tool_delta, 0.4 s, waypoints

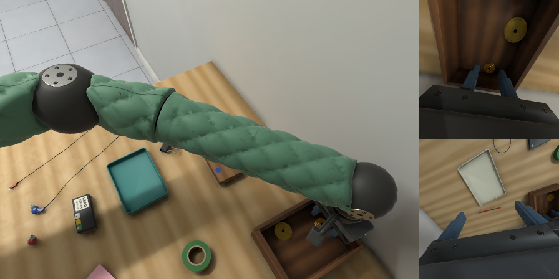R 163 395 -188, 0 100 0, -35 0 94, 110. L 257 615 167, 7 100 4, -46 0 89, 42. Base. Camera 655, 0 85 53, 100 0 0

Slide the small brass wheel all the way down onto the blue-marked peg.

R500500500500500500500 L499500520500499500500 B500500500
